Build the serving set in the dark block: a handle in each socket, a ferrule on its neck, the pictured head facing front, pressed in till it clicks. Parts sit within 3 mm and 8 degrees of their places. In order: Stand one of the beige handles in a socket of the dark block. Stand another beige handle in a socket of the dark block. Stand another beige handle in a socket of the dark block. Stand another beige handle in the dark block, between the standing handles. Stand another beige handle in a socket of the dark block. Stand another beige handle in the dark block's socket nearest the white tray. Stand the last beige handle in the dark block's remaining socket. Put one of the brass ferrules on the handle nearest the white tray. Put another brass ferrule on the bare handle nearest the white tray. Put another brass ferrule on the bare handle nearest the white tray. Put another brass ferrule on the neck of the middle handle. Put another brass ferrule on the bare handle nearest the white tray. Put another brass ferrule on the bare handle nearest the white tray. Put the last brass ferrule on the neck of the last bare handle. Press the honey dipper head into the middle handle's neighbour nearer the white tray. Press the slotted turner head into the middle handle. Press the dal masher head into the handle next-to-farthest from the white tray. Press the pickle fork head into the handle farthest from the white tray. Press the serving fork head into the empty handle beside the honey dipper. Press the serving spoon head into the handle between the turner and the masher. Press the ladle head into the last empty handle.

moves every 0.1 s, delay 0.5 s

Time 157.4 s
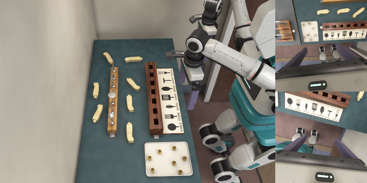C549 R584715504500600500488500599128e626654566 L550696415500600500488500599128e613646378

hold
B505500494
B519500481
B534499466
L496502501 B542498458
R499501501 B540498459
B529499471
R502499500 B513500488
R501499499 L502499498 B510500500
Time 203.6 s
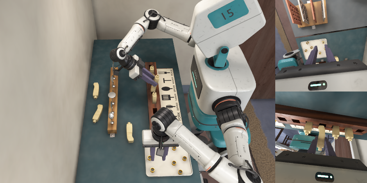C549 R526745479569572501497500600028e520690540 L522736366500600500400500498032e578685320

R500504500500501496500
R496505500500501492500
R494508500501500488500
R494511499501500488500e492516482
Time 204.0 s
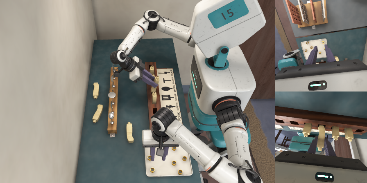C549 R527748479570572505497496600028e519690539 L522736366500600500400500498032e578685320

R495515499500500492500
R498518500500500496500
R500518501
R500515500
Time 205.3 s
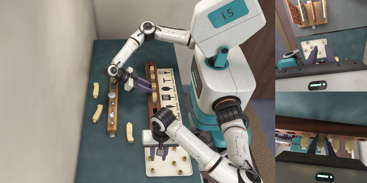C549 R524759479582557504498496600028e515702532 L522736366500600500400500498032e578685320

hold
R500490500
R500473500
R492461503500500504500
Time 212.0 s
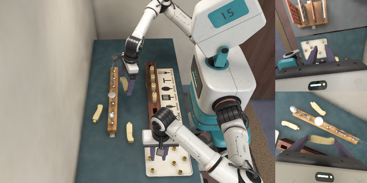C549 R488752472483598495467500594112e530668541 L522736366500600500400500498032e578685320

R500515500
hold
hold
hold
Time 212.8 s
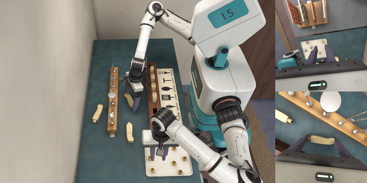C549 R491776470484598493461500592112e524677538 L522736366500600500400500498032e578685320

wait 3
R500499500
R500496500
R500492500
R500486500
R500483500
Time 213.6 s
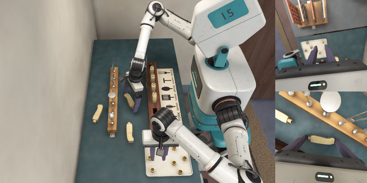C549 R491776470484599493461500592128e524677538 L522736366500600500400500498032e578685320

R500488500
hold
hold
hold
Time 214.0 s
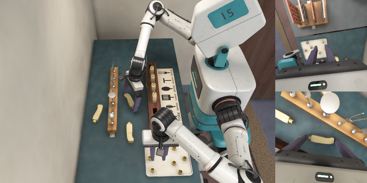C549 R491773470484598493461500592128e525676539 L522736366500600500400500498032e578685320

R501497498499509503460
R502494497498520507460
R503492496498529510460e506477481
R503493495499535511460e505475469
R503493495500537512460e504478459
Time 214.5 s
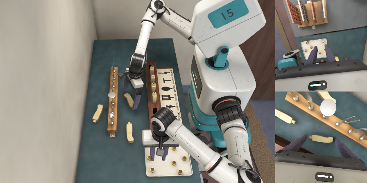C549 R491770470484598493461500592128e526675540 L522736366500600500400500498032e578685320

R502493496501537512460e504483453
R502493496503537512460e504488447
R502494496505538511477e504495444
R502495496507538511500
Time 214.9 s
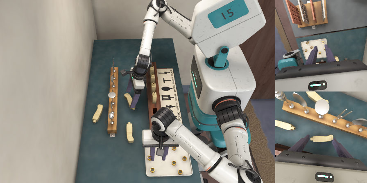C549 R492767469472596499494499600088e527666532 L522736366500600500400500498032e578685320

R501497497508536510500
R500502498507532508500e492526462
R500506500507527505500e484537477
R500508501505519503500e486533486
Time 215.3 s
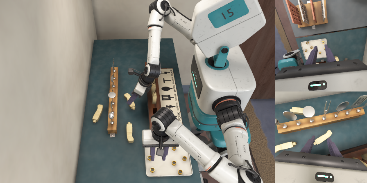C549 R493764467460589522548499588044e529661509 L522736366500600500400500498032e578685320

R501507500503511502500e492521491
R500504500502505502500e496511496
Re499503498
hold
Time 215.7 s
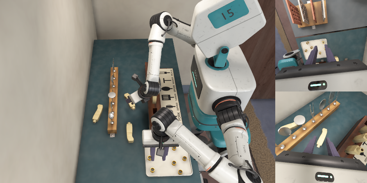C549 R493764466468580551585500553044e525671492 L522736366500600500400500498032e578685320

R500500500
hold
hold
R500511501499500499500e494511504
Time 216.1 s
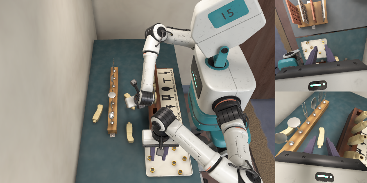C549 R493766466475576560592500539044e523677489 L522736366500600500400500498032e578685320

R500521502e490520506
R500521502e492518503
R500515501
R500508500
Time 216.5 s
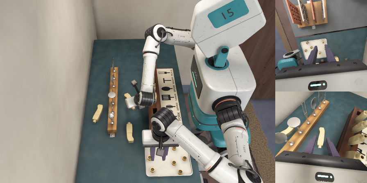C549 R493766466475576560592500539044e523677489 L522736366500600500400500498032e578685320

R500503500
hold
hold
R500500500500500500478
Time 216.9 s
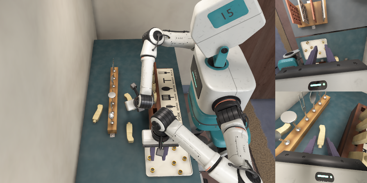C549 R493774467475577559592500539044e520684490 L522736366500600500400500498032e578685320

hold
hold
hold
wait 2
R501498499499499500500
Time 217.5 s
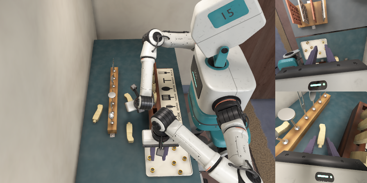C549 R493775467475577559592500539044e520684490 L522736366500600500400500498032e578685320

R504486496496496498490
R508472492492493496500
R516462486486486491500
R523457482481480487500
R525458482479477483500
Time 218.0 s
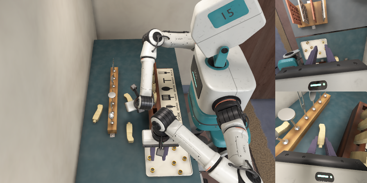C549 R493775467475577559592500539029e520684491 L522736366500600500400500498032e578685320

R526462484479476480500
R525469488481475477500
R525474491483475475500
R524479492485475474500
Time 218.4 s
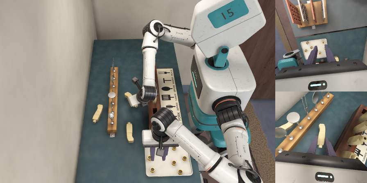C549 R499762462474588541584500554029e522672506 L522736366500600500400500498032e578685320

R523483493487475473500
R523487492490475472500
R522490490493475472500
R522495487496477474500
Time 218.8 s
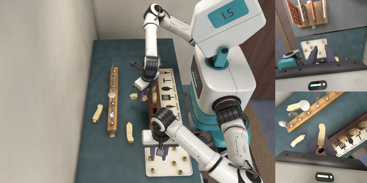C549 R511745455499600502555499584029e522675528 L522736366500600500400500498032e578685320

R520501485498480478500
R514507488499487485500
R508511494500493492500e498510483
R504508498500497497500
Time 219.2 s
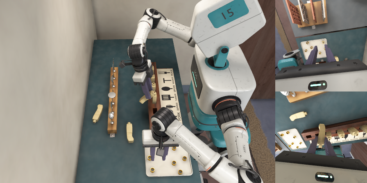C549 R520739452536593491524500597029e517687527 L522736366500600500400500498032e578685320

hold
hold
hold
hold
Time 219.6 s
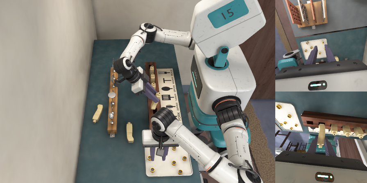C549 R527741446562579501499500600029e514696514 L522736366500600500400500498032e578685320

hold
hold
R500505500502500500500
R502509501503500499500
R503509500
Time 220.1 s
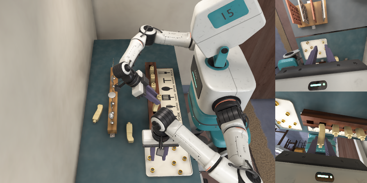C549 R527742446563578502497500600029e514696514 L522736366500600500400500498032e578685320

R503506500501500499500
R500504500501500496500
R495505500501500492500
R492508500500500489500
R492510500500500488500e500512486
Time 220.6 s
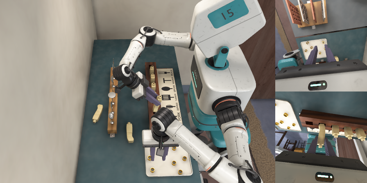C549 R528745446564577504497497600029e514697513 L522736366500600500400500498032e578685320

R495514500501500492500e501506489
R497518499501500496500e501508492
R499518500500500499500
R500515500
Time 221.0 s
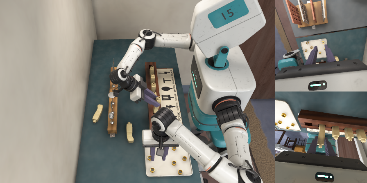C549 R526747446571570504497497600029e513702509 L522736366500600500400500498032e578685320

R500508500
hold
hold
R500500500500500500515
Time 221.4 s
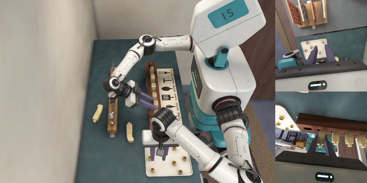C549 R525754446577563504497497600029e513706506 L522736366500600500400500497032e578686320

hold
hold
hold
hold
hold
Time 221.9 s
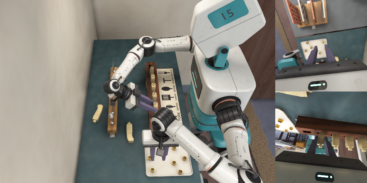C549 R525756446577564504497497600029e513707506 L522736366500600500400500498032e578685320

R500497500
R500484500
R498471498500502501500
R487476491500512507500
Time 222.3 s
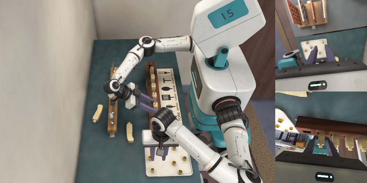C549 R525756446577564504497497600044e513707506 L522736366500600500400500498032e578685320

R475490483501524514500
R470502481503531518500e501476527
R471509481505533518500e503476527
R474511482507533518500
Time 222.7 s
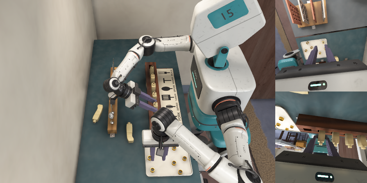C549 R524748445576565502500497600044e513704506 L522736366500600500400500498032e578685320

R475511483509533518500
R475512483511534516500
R476513484513534515500
R477516484515534513500
